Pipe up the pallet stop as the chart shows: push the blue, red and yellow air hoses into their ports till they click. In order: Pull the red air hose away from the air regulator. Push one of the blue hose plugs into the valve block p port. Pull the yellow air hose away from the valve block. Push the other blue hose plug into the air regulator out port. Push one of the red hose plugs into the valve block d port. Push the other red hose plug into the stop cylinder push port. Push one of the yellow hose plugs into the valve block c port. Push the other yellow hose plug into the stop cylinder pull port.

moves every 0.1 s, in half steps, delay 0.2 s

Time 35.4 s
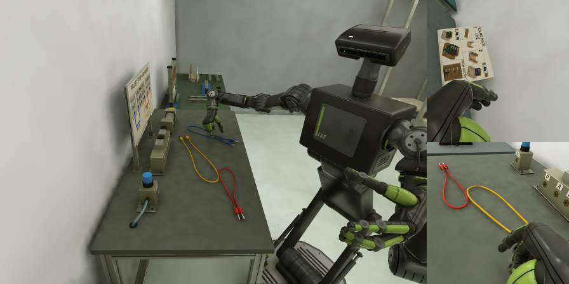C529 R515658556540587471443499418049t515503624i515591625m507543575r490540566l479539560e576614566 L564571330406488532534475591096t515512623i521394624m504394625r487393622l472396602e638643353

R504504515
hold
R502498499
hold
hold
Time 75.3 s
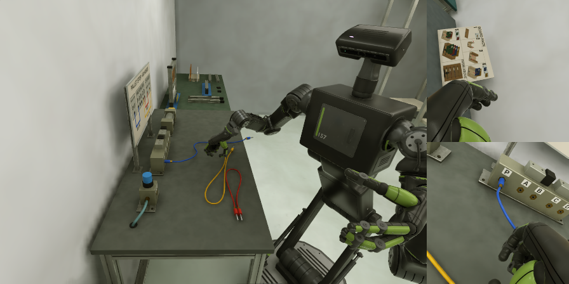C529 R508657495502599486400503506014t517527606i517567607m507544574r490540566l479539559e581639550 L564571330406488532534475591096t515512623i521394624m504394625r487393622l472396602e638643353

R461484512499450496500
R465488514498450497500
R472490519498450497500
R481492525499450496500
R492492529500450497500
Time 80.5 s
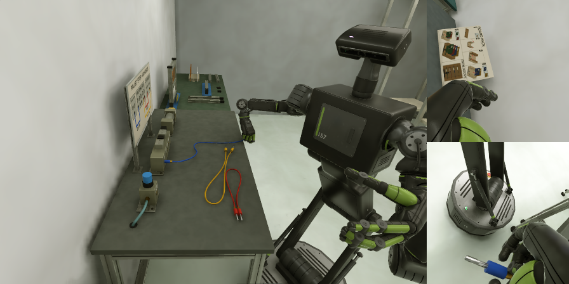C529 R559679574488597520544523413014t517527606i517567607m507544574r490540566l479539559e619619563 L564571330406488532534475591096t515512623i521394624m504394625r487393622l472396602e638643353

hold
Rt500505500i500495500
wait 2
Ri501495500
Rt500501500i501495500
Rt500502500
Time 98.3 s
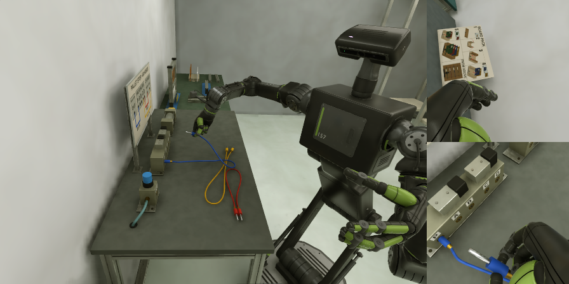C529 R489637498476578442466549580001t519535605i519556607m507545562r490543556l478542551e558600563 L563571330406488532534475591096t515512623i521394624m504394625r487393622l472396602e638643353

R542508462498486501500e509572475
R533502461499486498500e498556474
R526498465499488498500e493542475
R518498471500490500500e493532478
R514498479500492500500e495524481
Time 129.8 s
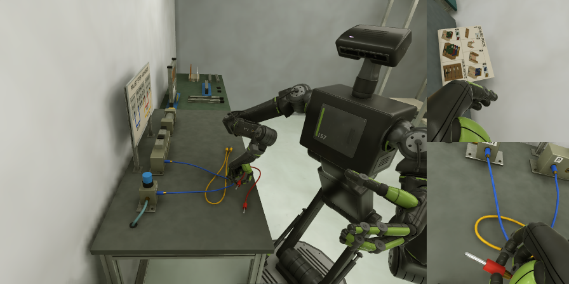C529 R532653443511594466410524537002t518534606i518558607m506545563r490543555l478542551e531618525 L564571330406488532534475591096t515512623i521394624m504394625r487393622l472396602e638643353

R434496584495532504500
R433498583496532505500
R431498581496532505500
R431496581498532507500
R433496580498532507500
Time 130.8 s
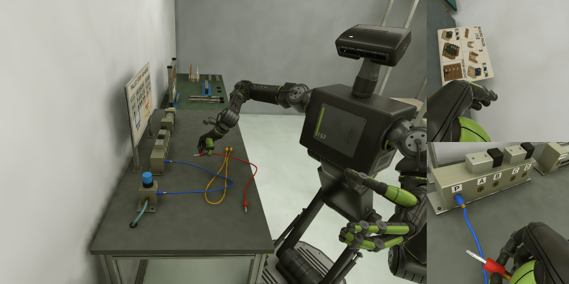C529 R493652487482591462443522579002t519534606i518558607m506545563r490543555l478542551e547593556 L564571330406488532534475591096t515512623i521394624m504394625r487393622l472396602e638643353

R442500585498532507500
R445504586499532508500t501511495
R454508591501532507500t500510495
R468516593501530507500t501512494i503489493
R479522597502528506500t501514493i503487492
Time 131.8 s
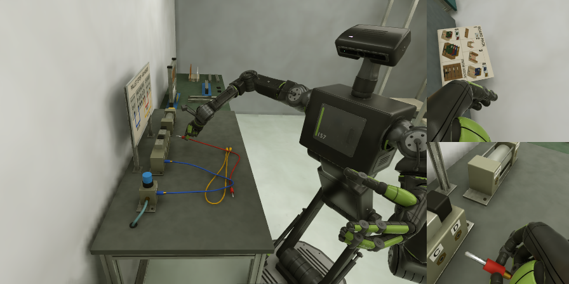C529 R470662535457587477489521597002t518535606i519558607m506545563r490543555l478542551e552584561 L563571330406488532534475591096t515512623i521394624m504394625r487393622l472396602e638643353

R493506508t503519489i503481486
Rt502515492i503485489m500500499l500501499
R502496499t501510496i503489493m500501498r500501499
Rt501508497i502490494m500500499
hold
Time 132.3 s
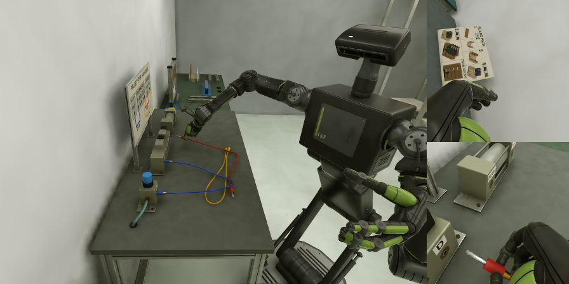C529 R468665541456587477490520597002t519535606i519558607m506545562r490543555l478542550e552585561 L563571330406488532534475591096t515512623i521394624m504394625r487393622l472396602e638643353

Rt501509496i498490493r500500501l500499501
hold
R503496498
hold
hold
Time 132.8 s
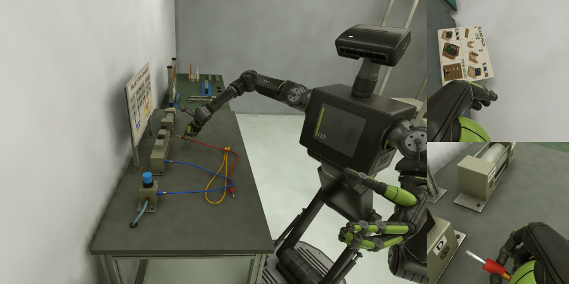C529 R468665541456587478490520597002t519534606i519558607m506545562r490544555l477542551e552585561 L563571330406488532534475591096t515512623i521394624m504394625r487393622l472396602e638643353

hold
R502496499
hold
hold
hold
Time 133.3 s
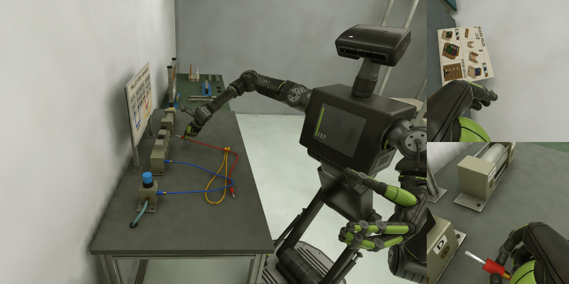C529 R468665540456587478490520597002t519534606i520558607m506545562r490544556l477542551e552585561 L563571330406488532534475591096t515512623i521394624m504394625r487393622l472396602e638643353

hold
hold
hold
hold
hold
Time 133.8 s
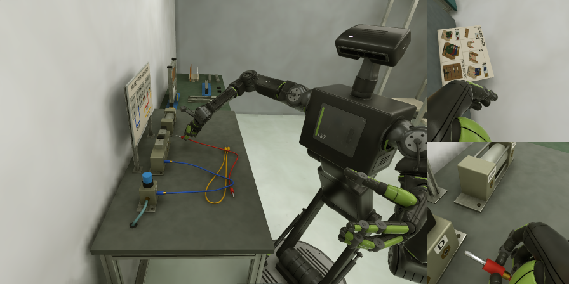C529 R468665540456587478490520597002t518534606i520558607m506545562r490544556l477542551e552585561 L563571330406488532534475591096t515512623i521394624m504394625r487393622l472396602e638643353

hold
hold
hold
hold
hold
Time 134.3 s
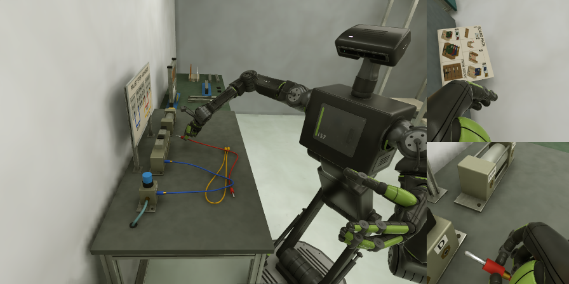C529 R468665540456587478490520597003t518534606i520558607m506545562r490544556l477542551e552585561 L563571330406488532534475591096t515512623i521394624m504394625r487393622l472396602e638643353

hold
hold
hold
hold
hold
hold
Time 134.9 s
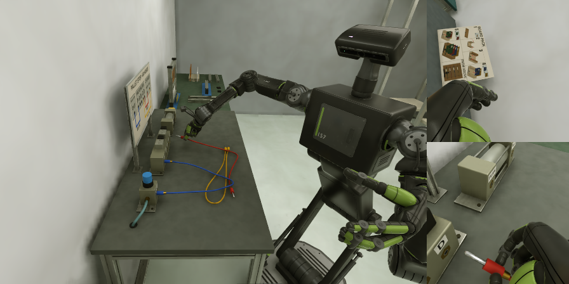C529 R468665540456587478490520597003t518534606i520558607m506545562r490544556l477542551e552585561 L563571330406488532534475591096t515512623i521394624m504394625r487393622l472396602e638643353

hold
hold
hold
hold
hold
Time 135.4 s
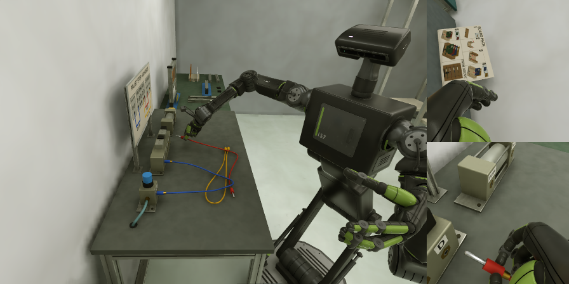C529 R468665540456587478490520597003t518534606i520558607m506545562r490544556l477542551e552585561 L563571330406488532534475591096t515512623i521394624m504394625r487393622l472396602e638643353

hold
hold
hold
hold
R502500499500500497500
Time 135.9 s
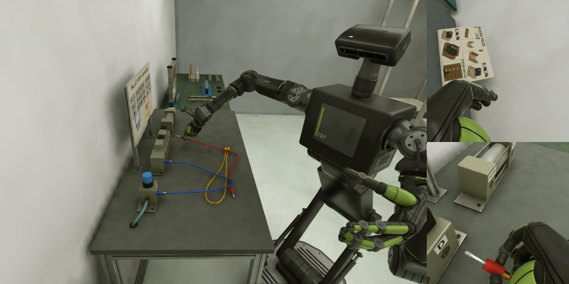C529 R468665540456587478490520597003t518534606i520558607m506545562r490544556l477542551e552585561 L563571330406488532534475591096t515512623i521394624m504394625r487393622l472396602e638643353

R498502497499500493500
R495504496501500484500
R492504496501500479500
R489504496500498474500
R486502495501498472500
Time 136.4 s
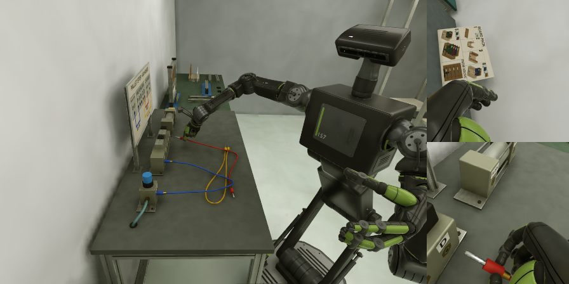C529 R467666540466591478492521598003t518534606i520558607m506545562r490544556l477542551e549590559 L563571330406488532534475591096t515512623i521394624m504394625r487393622l472396602e638643353

R482498496502498476500
R482496496501500482500
R486494498500500490500
R489496499
R492496499i501490494m500500501l501500500
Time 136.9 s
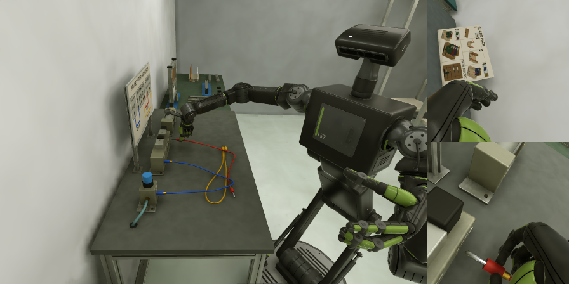C529 R462667539484596478495521598003t518534606i520558607m506545562r490544556l477542551e543599552 L563571330406488532534475591096t515512623i521394624m504394625r487393622l472396602e638643353

R496498498501500502500
Rt501510495
R500496500
hold
hold
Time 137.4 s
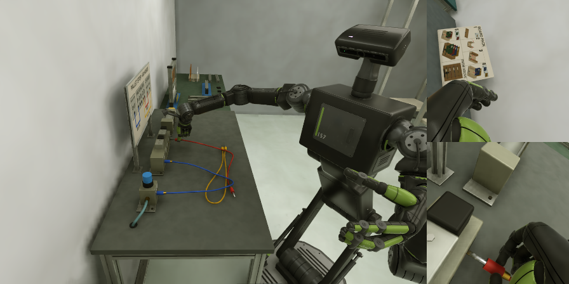C529 R461667539484596478495521598002t519534606i519558607m506545562r490544556l478542551e542601550 L563571330406488532534475591096t515512623i521394624m504394625r487393622l472396602e638643353

hold
hold
hold
R493496498
R486496495
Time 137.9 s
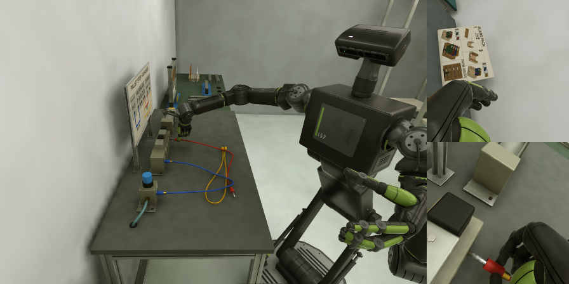C529 R461667539484596478495521598002t519534606i519558607m506545562r490544556l478542551e542601550 L563571330406488532534475591096t515512623i521394624m504394625r487393622l472396602e638643353

R489498496
R496498498t501511495
Rt502513494i503487492
R496496498t502515492i503486490
R493496498t503518490i504484489
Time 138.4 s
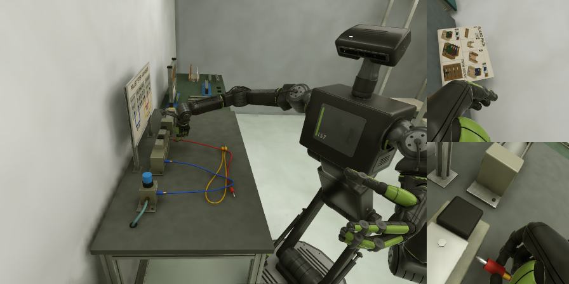C529 R458667539484596479495521598002t518534606i518558607m506545562r490544556l478542551e540602548 L564571330406488532534475591096t515512623i521394624m504394625r487393622l472396602e638643353

R490496497t503520489i504482487
R488496497t503521487i505480485
R485494497t503521488
hold
Rt504520489
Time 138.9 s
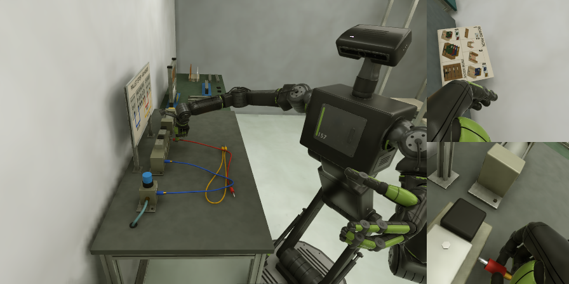C529 R457667539484596479495521598001t517535605i518558607m506545562r490544556l478542551e539603546 L564571330406488532534475591096t515512623i521394624m504394625r487393622l472396602e638643353

R494496495
hold
hold
R491496495
R484496492
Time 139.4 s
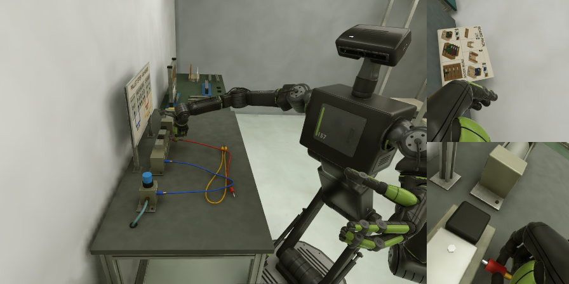C529 R456667539484596479495520598001t517535605i518558607m506545562r490544556l478542551e539603546 L564571330406488532534475591096t515512623i521394624m504394625r487393622l472396602e638643353

R478494492
R475494494
R474496492t504520487i504480486
R471496492
hold
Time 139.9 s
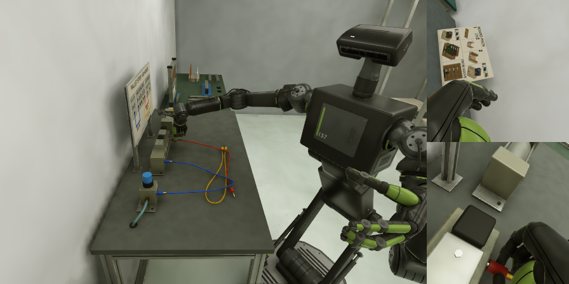C529 R454667539484596479495520598001t515536605i518559608m506545562r490544556l478542551e537605543 L564571330406487532534475591096t515512623i521394624m504394625r487393622l472396602e638643353

hold
hold
R487494493
R482494494
hold
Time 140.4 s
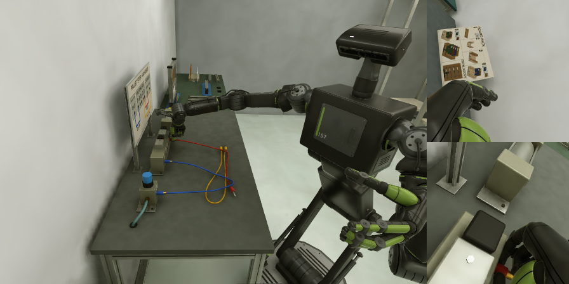C529 R452667539484596479495520598001t515536605i519559608m506545563r490544556l478542551e536605541 L564571330406488532534475591096t515512623i521394624m504394625r487393622l472396602e638643353

hold
R484496492
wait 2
R491496495
R498496497e501490507
R504496499
R508496501499498498500
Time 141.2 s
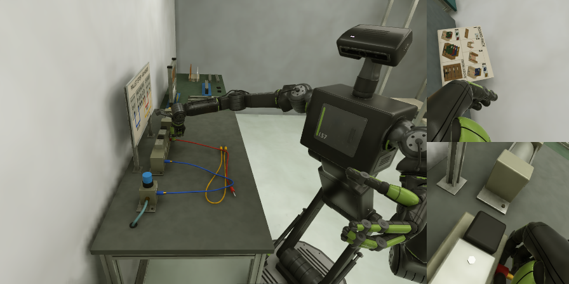C529 R452667539484596479495520598001t515536605i519559608m506545563r490544556l478542551e536605542 L564571330406488532534475591096t515512623i521394624m504394625r487393622l472396602e638643353

R507496499
hold
Rt503516490i503483489
Rt502512493i502487492m500501499r499500499l500501499
Rt501508496i501491495r500500499
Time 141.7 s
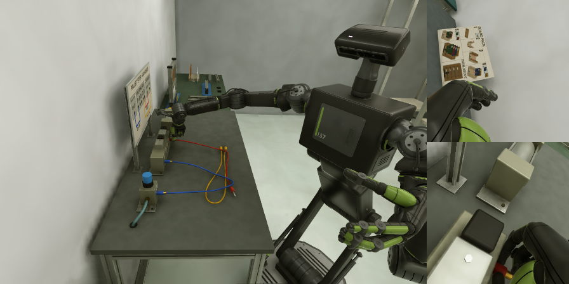C529 R453667539484596478495521598001t516536605i519559608m506545563r490544556l478542551e536604543 L563571330406488532534475591096t515512623i521394624m504394625r487393622l472396602e638643353

Rt500503499i501497499m500500499l500500499
R506494501t500499500i500501500m500499501r500500501l500499501
R506494501t500497501i500503500r500500501
R506492501t500496501i500504500
R506490501t499485500i499517499m500499505r500498503l501500501
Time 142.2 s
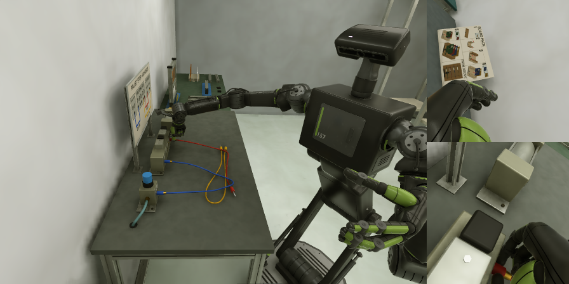C529 R453667539485596478494521598004t516533606i518560608m506545562r490544556l477542551e537603544 L563571330406488532534475591096t515512623i521394624m504394625r487393622l472396602e638643353

R504488502t498481507i497525510m500499506r500499503l501498505
R508482504t499480514i497526517m500500506r500499505l501499504
R515470506t501482516i498516515m500500506r500499503l501498506
R530454509t502489511m500500505r500497504
R545442506501498502500t501493505m500499504r500498504l501499504
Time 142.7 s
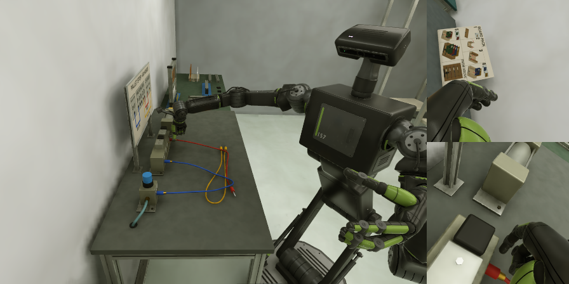C529 R455663540484596479495521598043t515509620i515591624m506544570r490542561l478540556e538601546 L563571330406488532534475591096t515512623i521394624m504394625r487393622l472396602e638643353

R558448470500492503500r500499505l500500502
R562462429500486503500t499499500m500500501r500500502
R553476403502478503500m500500501r500500502
R544484390502470506500
R538488386502464506500t499500500
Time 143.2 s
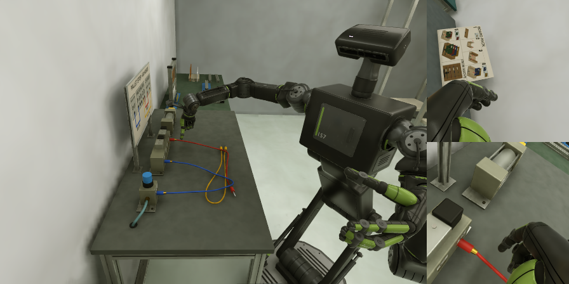C529 R469652528484596478484519597049t516503624i515591625m506543574r490540565l478539559e545592555 L564571330406488532534475591096t515512623i521394624m504394625r487393622l472396602e638643353

R537488388501462507500
R537490385501462507500
R538490386501462507500
R538490386499462508500e478526472
R537490388499462508500e474524467
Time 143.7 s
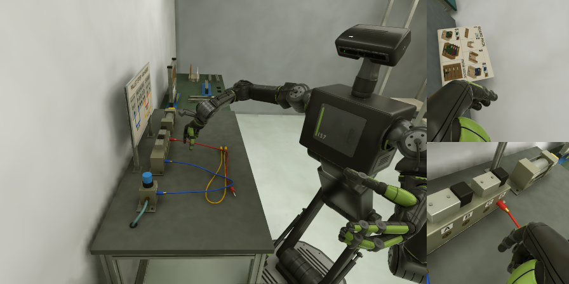C529 R479649498485596475451515586049t515503624i515591625m506543574r490540566l478539559e542597552 L564571330406488532534475591096t515512623i521394624m504394625r487393622l472396602e638643353

R536490386498462507500
R536490386496462508500
R538490386496462508500
R537490388496462508500
R537492388496462508500
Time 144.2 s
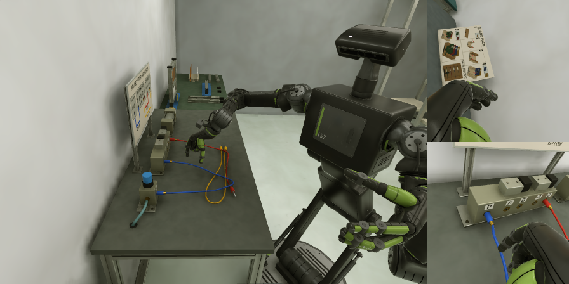C529 R489646467487594468423511563049t515503624i515591625m506543574r490540566l478539559e535606540 L563571330406488532534475591096t515512623i521394624m504394625r487393622l472396602e638643353

R537490388495462506500e474526437
R535490389495462506500e475520436
R535490389495462506500e478522433
R537492388492462506500e483522432
R536492391492462506500e486516433
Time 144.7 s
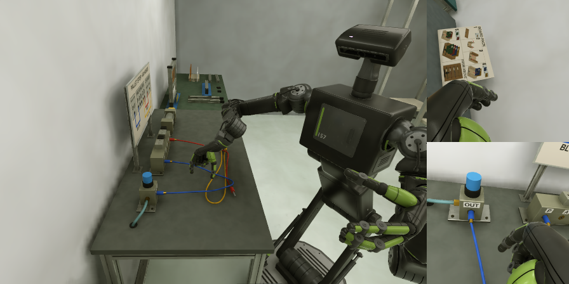C529 R500644436494592461405507531049t515503624i515591625m506543574r490540566l478539559e528614522 L564571330406488532534475591096t515512623i521394624m504394625r487393622l472396602e638643353

R535492392492462506500e488514433
R534494390492462503500e490512432
R535494389492462503500e493510429
R535494392491464505500e496508430
R535496389490468503500e499508424
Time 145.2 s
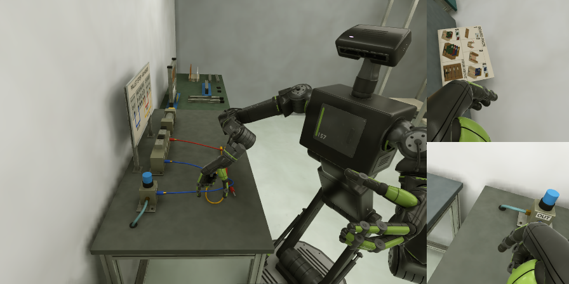C529 R510642405505589455400503495049t515503624i515591625m506543574r490540566l478539559e525617503 L564571330406488532534475591096t515512623i521394624m504394625r487393622l472396602e638643353

R533498393493474501500e505506418
R532496404496482501500e509502420
R525498422497490502500e510500429
R520498444e509500447
R511498466
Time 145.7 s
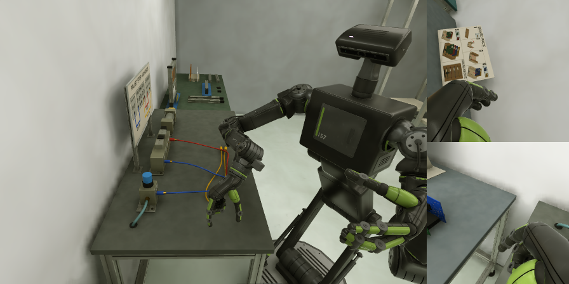C529 R519641377513587453404500474049t515503624i515591625m506543574r490540566l478539559e527618482 L564571330406488532534475591096t515512623i521394624m504394625r487393622l472396602e638643353

R505498486
R502498499
hold
hold
hold
